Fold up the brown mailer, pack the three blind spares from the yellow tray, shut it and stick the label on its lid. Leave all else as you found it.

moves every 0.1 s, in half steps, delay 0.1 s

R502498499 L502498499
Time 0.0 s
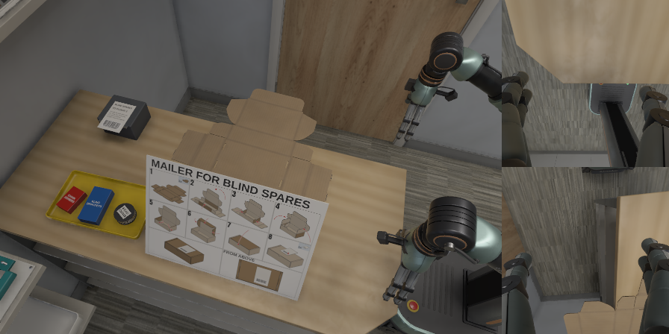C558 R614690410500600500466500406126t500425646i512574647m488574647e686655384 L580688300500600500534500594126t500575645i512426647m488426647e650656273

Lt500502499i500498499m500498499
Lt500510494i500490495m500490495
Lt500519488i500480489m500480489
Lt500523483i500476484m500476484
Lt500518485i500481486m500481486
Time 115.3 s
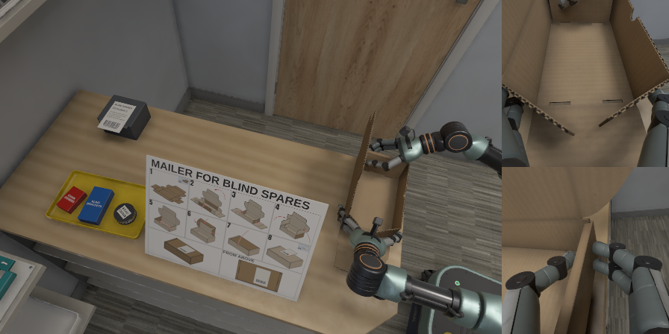C558 R591717391414551503513516598016t500482644i512516645m488516645e713701356 L580718338535556575590501457126t500583641i512414639m488422645e634673266

Rt500511496i500490497m500491498 Lm500503501
Rt500512496 Lm500502501
Lt500499501
hold
Lm500502500
Lm500501500
Rt500513495i500489496m500490497 Lm500501500
Rt500515494i500487495m500488496 Lt500499500
Rt500517493i500486494m500487495
Rt500519491i500484493m500485494
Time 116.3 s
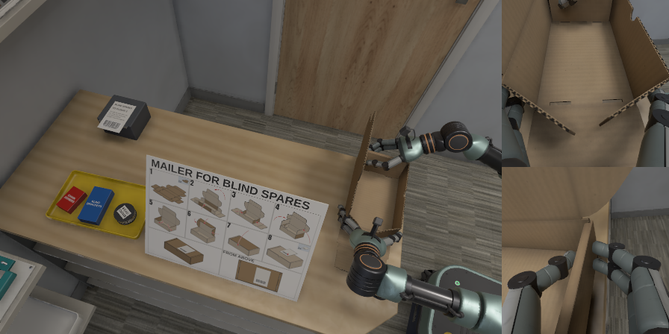C558 R591716391414551503513516598015t500483644i512515646m488515646e713701356 L580718338535556575590500457126t500583641i512415640m488423645e634673266

R501500497
Rt500516493i500486495m500487495
R500498496t500506498i500495498m500495498
R500500496t500499500i500501500m500501500
R497504497497500488500t500499500
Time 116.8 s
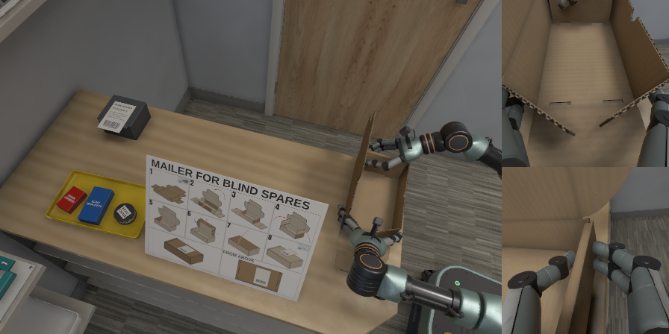C558 R591716391414551503513516598016t500482645i512516646m488516646e713701356 L580718338535556575590501457126t500583641i512415640m488423645e634673266

R493510499498502475500
R491512500496506467500
R491512500496506467500t500501500i500500501m500500501
R495508502497504477500t500508498i500495499m500495499
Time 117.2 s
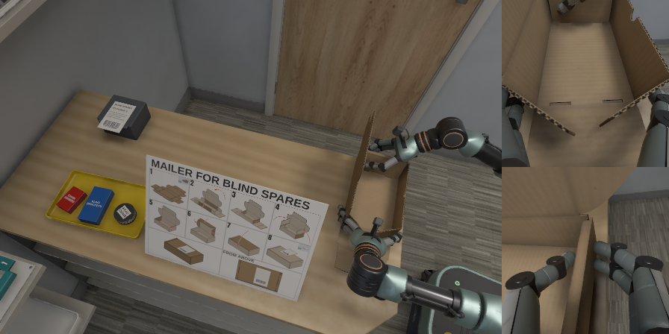C558 R590718391424565504518515597020t500480645i512518646m488517646e707698357 L580718338535556575590501457126t500583641i512415640m488422645e634673266

R500504504t500515494i500489496m500489496
R504502505t500522490i500483493m500483493
R505502507
Ri500484494
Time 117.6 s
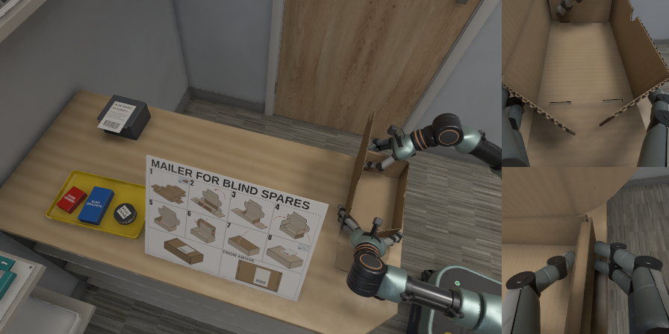C558 R590719391429570504520515597018t500481644i512517646m488516646e703695358 L580718338535556575590501457126t500583641i512415640m488423645e634673266

hold
Li500499500
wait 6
L506498504500494500500i500501500
L510500507500490500500i500502501m500499500
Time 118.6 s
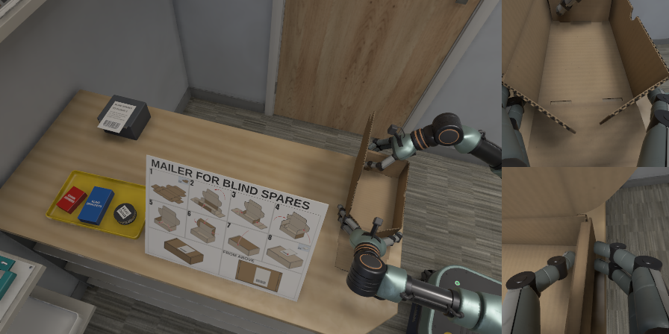C558 R590719391429570504521515597017t500482644i512516646m488516646e703695358 L580718338535556575591501457126t500583641i512414640m488423645e634673266

R503500503494500501500 L511500506500492500500i500504502m500497498
R503500503486500504500 Lm500496498
R503498503481500506500 Li500504502m500497498
R503498501482500508500 Li500504502
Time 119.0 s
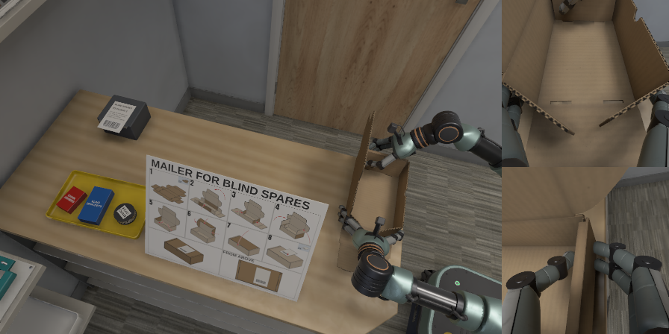C558 R590719392427569499520523595017t500482644i512515645m488517646e704695361 L581718339531557576592501461126t500584640i512416641m488420643e637678265

R503498501482500508500 Li500504502
R503496501481500506500 Lt500497502
R502496499479500507500t500517492m500483494 Lt500496503i500504503
R502496499482500508500 Lt500495503
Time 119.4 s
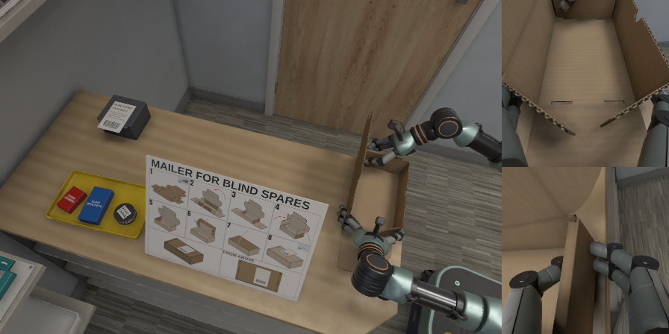C558 R590719392424565491519535591006t500489642i512511644m488515645e706696365 L581718339531557576592501462126t500586640i512417641m488419642e637678265

R503494497487498506500t500513495i500488496m500482494 Lt500494503
Lt500493503i500505503
R500496496 Lt500492504
Rt500515493i500490496m500482493 Li500506503
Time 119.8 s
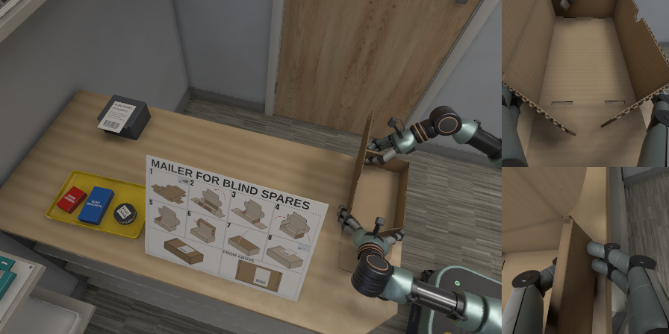C558 R590719393423563487518540590007t500488644i512510645m488514645e707696367 L581718339531557576592501462126t500585640i512416642m488419642e637678265

Lt500492504i500507503
Lt500491504
L503498503i500507503
Lt500491504i500507503
R499496494499500503500 Lt500491504
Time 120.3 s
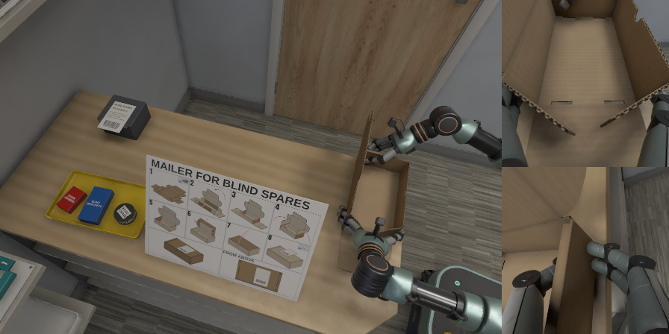C558 R590719393423563487518540590007t500488644i512510645m488514645e707696367 L581718339532556576592500461126t500584640i512418642m488419642e637678265

R499496494510496507500 L502498499t500490505i500507503
R499498492523492512500 L501498497
R496500491529492516500 L502498495t500496502i500504502m500502501
R499502492530492518500t500513493i500491496m500485494 L501498493t500495502i500504502m500505502
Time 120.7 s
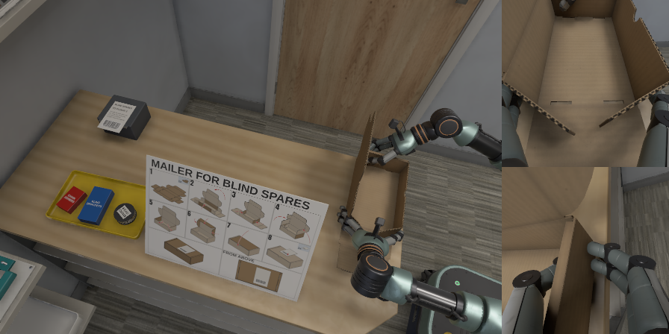C558 R590719392420560492513530594006t500488644i512510645m488513645e709698363 L581718338532557576592500461126t500583641i512419642m488419642e637678264

R499508494526494519500 L499498494
R500516496518496521500i500490495m500488496 L499498494t500496502
R501524497513496519500
R502534499509498520500t500514493m500490496 Li500502501
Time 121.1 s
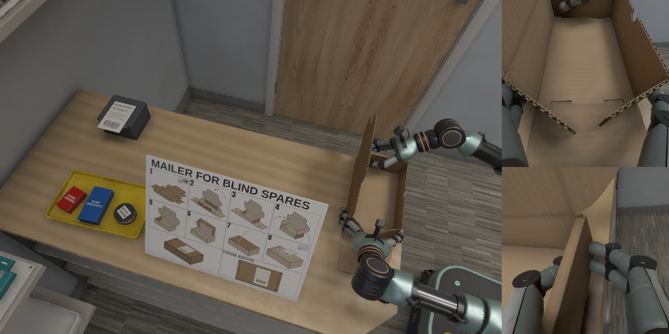C558 R590719391415552498508517598005t500489643i512512645m488511644e711700360 L581718337531556576592501462126t500582641i512420643m488423644e637678264

R502536499 Lt500495502i500504502m500502501
R502538499 L496502502t500496502i500503502
R501538497506494515500 Lt500498501m500501501
hold
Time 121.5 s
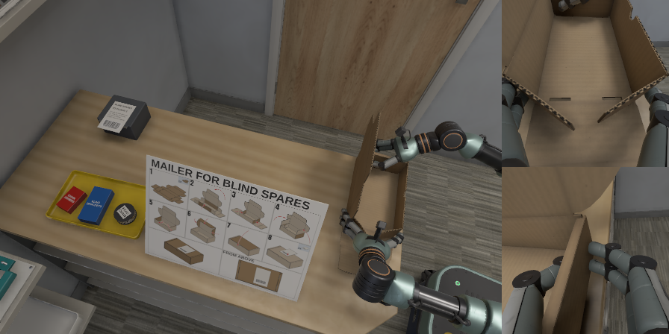C558 R589719392414551499509517598005t500488643i512511645m488510644e711700360 L581718336531556576592501462126t500580642i512421644m488425645e636677264

Lt500499501i500502501m500499500
hold
hold
L502500505
L502498505
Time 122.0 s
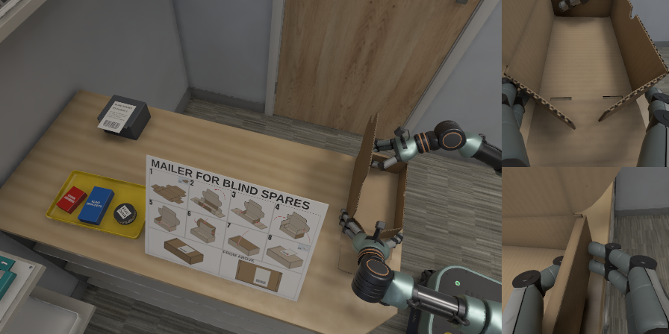C558 R589719392414552499509516598005t500488643i512511645m488510644e711700360 L581718336531556576592500462126t500581642i512421644m488424645e636677264

hold
L501500506i500502501
hold
hold
R502520499504492514500t500515492i500488495m500489496 L502500505
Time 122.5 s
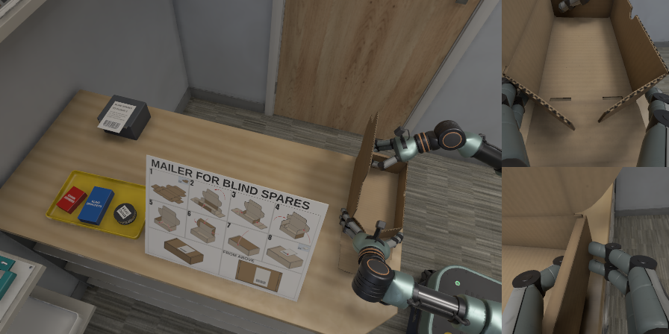C558 R589719392414552499509516598005t500488643i512511645m488510644e711700361 L581718336531556576592501462126t500581642i512421644m488424645e636678264

R503506501501490508500
R503500497502492510500 L499500503
R504498489502496510500 L497498497501502502500
R505498481502500510500 L495496489501504502500
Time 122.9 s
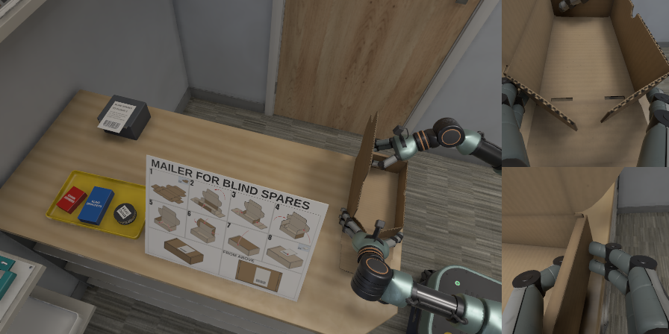C558 R590719392416554497507517598005t500489643i512511645m488511644e711700362 L581718337532556576592500461126t500582642i512422644m488424645e637678264

R504498474501500508500 L495496483500506500500
R504500474501500506500 L495496483
R504502479501500506500 L494496485499502503500
R505508487501500506500 L493498479495498504500
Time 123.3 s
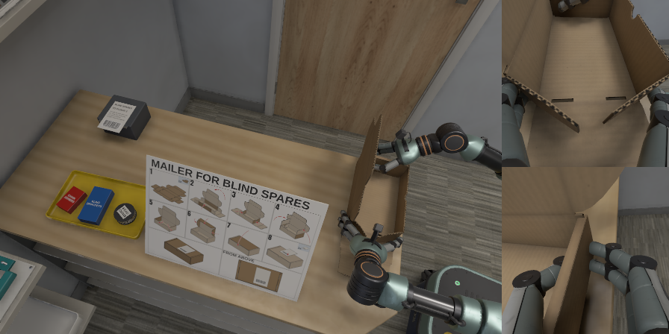C558 R590719388414552499509517598005t500489643i512511645m488511644e712701356 L580718333535556575591500458126t500583641i512422645m488424645e634675263

R506512493501498508500 L492496471491494504500
R505514496 L493496468486490504500m500499500
L494496472485486506500t500494503i500504502m500502502
L497500477485486506500t500492503m500503501
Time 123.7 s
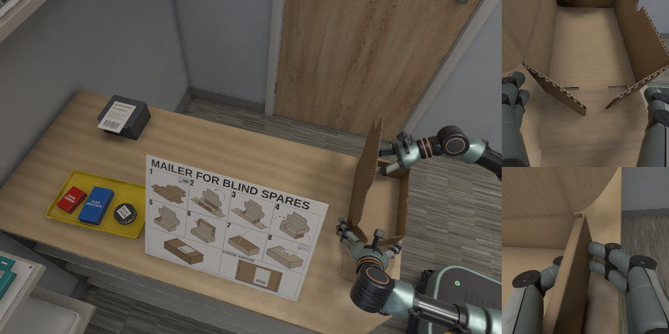C558 R590719387414551499509517598005t500488643i512511645m488511644e712701356 L577717327527564572593501464126t500579643i512423645m488423645e637680259

L496500482489490505500t500496502i500502501m500503501
L499498487492494501500t500496501i500504501m500505501
L500498489494496501500i500506500m500506500
L499498492
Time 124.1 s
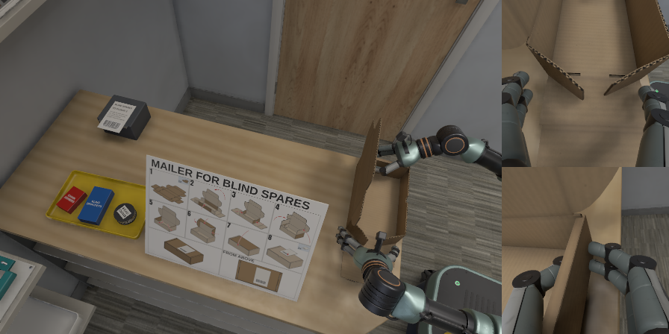C558 R590719387414552499509517598005t500488643i512511645m488510644e712701356 L576718324522569569595500469126t500573646i512429647m488429647e639683257

L499498494498498501500t500496500i500505500m500504500
L499498494t500496500i500505500m500505500
L499500494500498500500t500492500i500505500m500505500
L500498496t500491500i500505500m500505500
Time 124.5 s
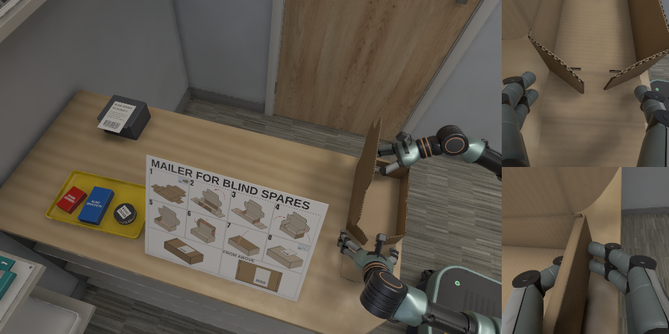C558 R590719387414552499509517598005t500488643i512511645m488510644e712701356 L576718322521570569596500471114t500567646i512436647m488436647e639683256

L500498496t500490500i500505500m500504500
L500498496500498500500t500492500i500505500m500505500
L500498496t500494500i500508500m500508500
L501498497t500494500i500505500m500505500
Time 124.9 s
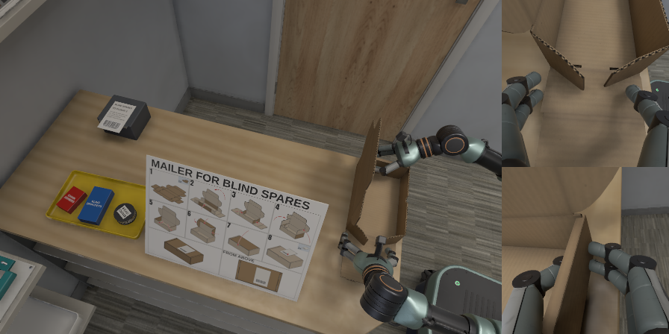C558 R590719387414552499509517598005t500488643i512511645m488510644e712701356 L576718321520569569596500472096t500556646i512442647m488442647e639683255

L501498497t500494499i500508500m500508500
L501498497501498502500t500494499i500505500m500505500
Lt500494500i500508500m500508500
L502500499500498500500t500494500i500505500m500505500
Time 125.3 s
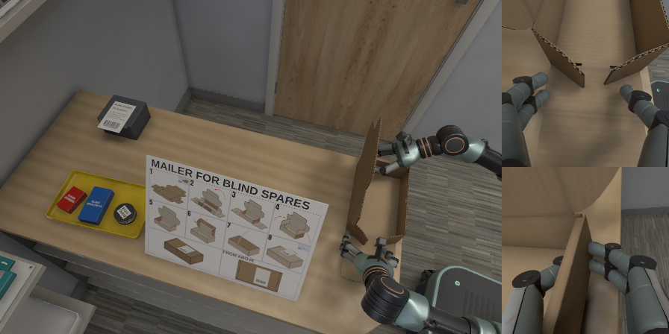C558 R590719387414552499509517598005t500488643i512511645m488510644e712701356 L575718320519569570596501473083t500550645i512449647m488449647e639684254

Lt500494500i500508500m500508500
L503498501500498500500t500494500i500505500m500505500
L501498502500496500500t500494500i500508500m500508500
L502500505t500494500i500505500m500505500
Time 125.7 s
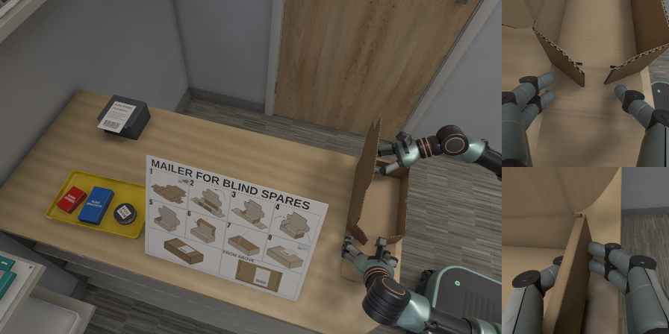C558 R590719387414552499509517598005t500488643i512511645m488510644e712701356 L575718320518569570597501474067t500542646i512457647m488457647e640685254

L505500511498496501500t500496500i500505500m500505500
L511500526496496502500t500496500i500505500m500505500
L516500541494494501500t500495500i500505500m500505500
L519502553494494501500t500495500i500505500m500505500
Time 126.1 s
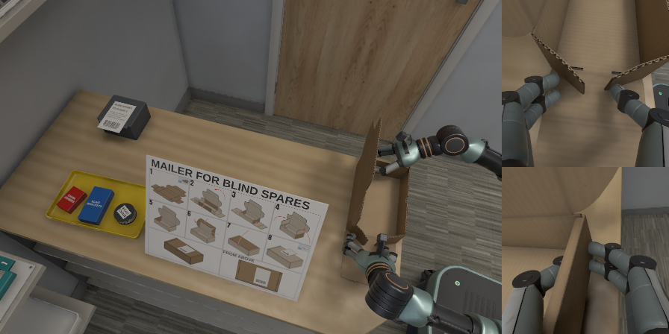C558 R590719387414552499509517598005t500488643i512511645m488510644e712701356 L577718325516571569597500477056t500537646i512463647m488463647e642686257

L519502557496494500500t500495500i500501500m500505500
L520504557500496500500t500495500i500499500m500505500
L520504557503500501500t500495500m500505500
L522504554506502499500m500505500
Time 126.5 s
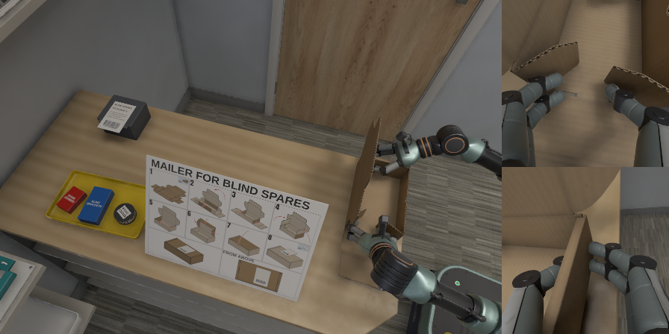C558 R590719388415552500510517598005t500489643i512512645m488511644e712701356 L580719336513572568598500480046t500530645i512466646m488468647e645687264

Ri500487494m500487495 L522502554508504499500t500492498i500508499m500507499
L521502552508504499500t500483495i500516498m500513497
L520502550507504497500t500477492i500520496m500518495
L513502534504502498500t500485495m500514497
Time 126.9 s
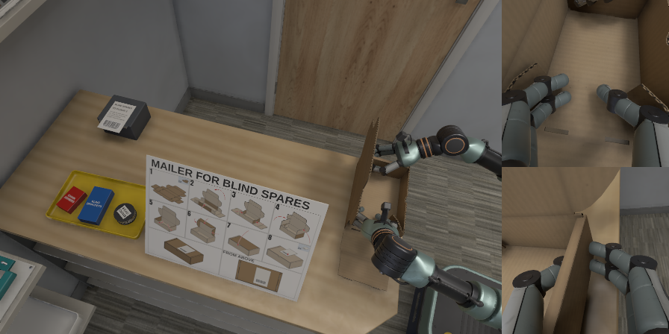C558 R590719387415552499510517598005t500489643i512511645m488511644e712701356 L585720347516567572598500478016t500514641i512479645m488481644e646686270

Lt500500501i500505499m500503500
Lt500512505i500495502m500493503
Lt500515505i500491503m500489503
Lt500511503
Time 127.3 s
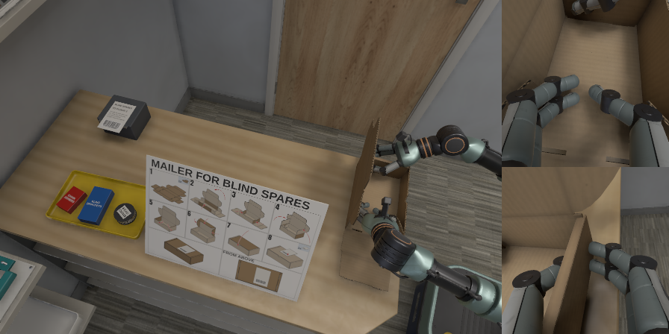C558 R590719387414552499509517598005t500489643i512511645m488511644e712701356 L585720348516567572598500478018t500518643i512482645m488483644e647686271

Li500494502
Lt500503501i500496501
L497494493m500496501
L490482467496498502500t500503500i500496500m500496501
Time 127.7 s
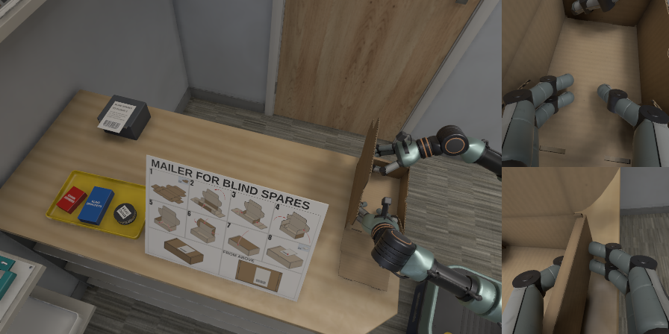C558 R590719387415552499510517598005t500489643i512511645m488511644e712701356 L585720348516567572598500478027t500523645i512478646m488479645e647686271

L481470443494496501500t500504500i500495500m500495501
L478464429492494501500t500505501i500495501m500496501
L476458425491490500500t500505501i500495501m500496501
L475452424487482499500i500495501
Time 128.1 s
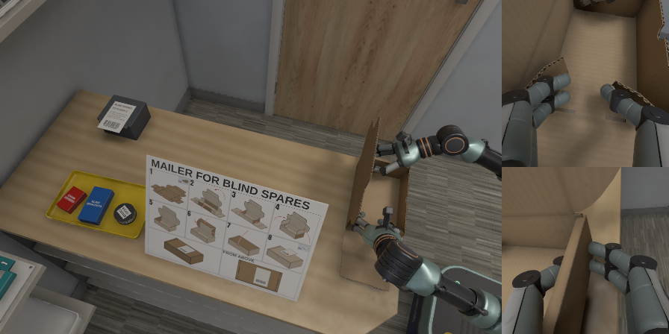C558 R590719387414552499509517598005t500489643i512511645m488511644e712701356 L581714336512571570598501482036t500527645i512474647m488474646e645687265

L475450424487476499500i500497500
L479462433489470496500i500499500m500499500
L483476446495466489500t500499500i500501500m500501500
L487490460501466487500m500501500
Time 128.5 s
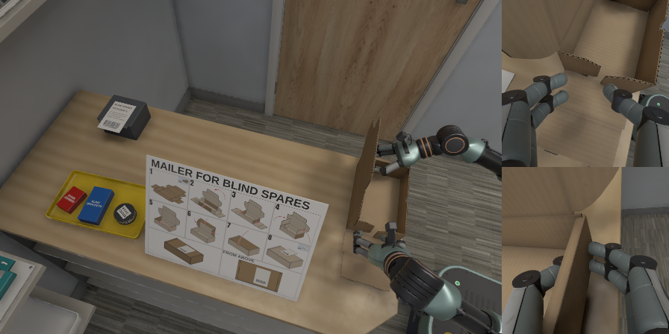C558 R590719387414552498509517598005t500488643i512511645m488510644e712701356 L575705319500576565600496505041t500530646i512471647m488472647e643688253

L488496468504466485500t500498500
L488500473507468486500i500502500
L491504474507468486500t500498500m500502500
L491506475509466485500t500499500m500501500
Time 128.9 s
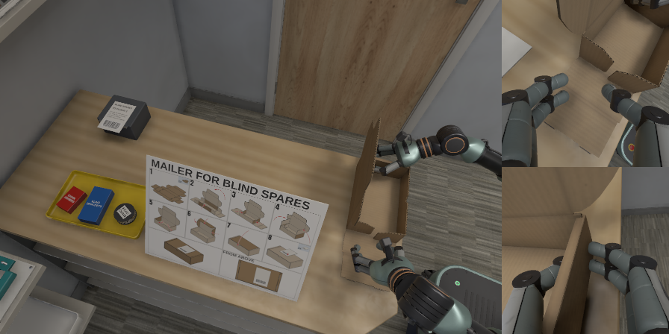C558 R590719387414552498509517598005t500488643i512511645m488510644e712701356 L572705313492574567595485528038t500528646i512473647m488473647e645691245

L491506480509466485500t500498500i500502500m500501500
L491508480509466485500t500499500m500501500
L492508482509468485500t500498500m500502500
L493508479511468484500t500499500i500501500
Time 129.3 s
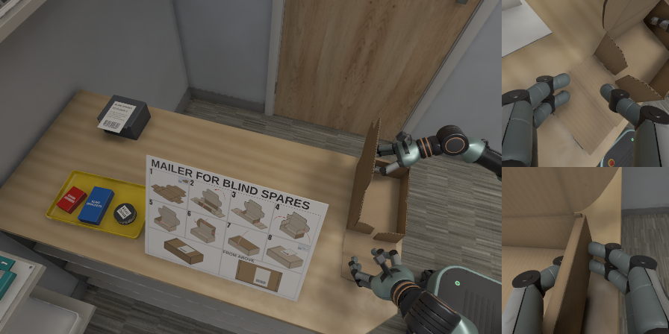C558 R590719387414552498509517598005t500488643i512511645m488510644e712701356 L569706308483571569583472549034t500526646i512474647m488474647e648693239

L491508480511468484500t500499500i500502500
L492510482509466485500t500499500m500501500
L493510484509466485500t500498500m500501500
L493510484509466485500t500495499i500504499m500504499
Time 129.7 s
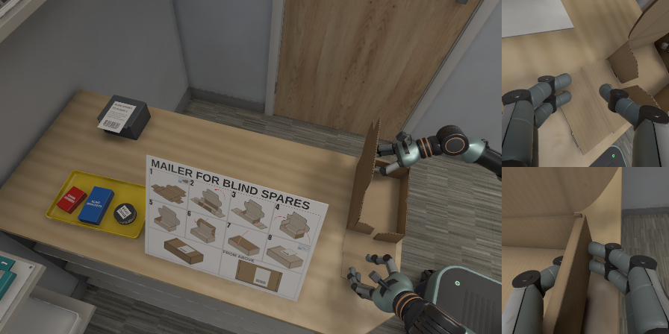C558 R590719387414552498509517598005t500488643i512511645m488510644e712701356 L567708304474568569565459564031t500525646i512476647m488476647e651695234

L493512484509468485500t500499500i500501500m500501500
L491514484509468485500i500501500m500501500
L492516486509468485500t500499500
L493516488509466485500t500496499i500503499m500503499
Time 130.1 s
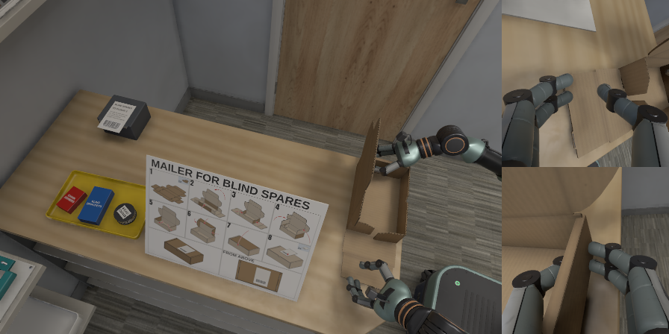C558 R590719387414552498509517598005t500488643i512511645m488510644e712701356 L565712300466567566543448574028t500523645i512478647m488477646e654696230

L495514489507470486500t500499500i500501500m500501500
L498506495506484493500m500501500
hold
L501500502500500500500
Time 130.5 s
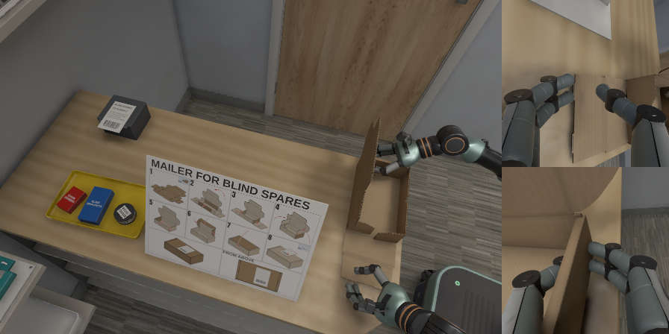C558 R590719387414552498509517598005t500488643i512511645m488510644e712701356 L564714298461566564529443577025t500521645i512478647m488479646e656697229

hold
L505502502
L516510502498496501500
L525520502498494501500
